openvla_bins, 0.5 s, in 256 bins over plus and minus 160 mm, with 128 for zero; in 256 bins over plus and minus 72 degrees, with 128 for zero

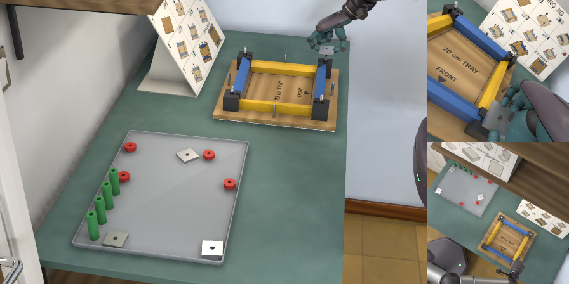R 346 -275 1909, 0 82 57, -98 -11 16, 24, tips 16 20 107, 16 74 108, 6 45 63, -10 42 56, -22 42 50. Base. Camera 1755, 0 -82 -57

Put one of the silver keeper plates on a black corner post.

128 135 131 126 129 128 24 128 128 128 128 128 128 128 128 128 128 128 128 128 128 128 128 128 128
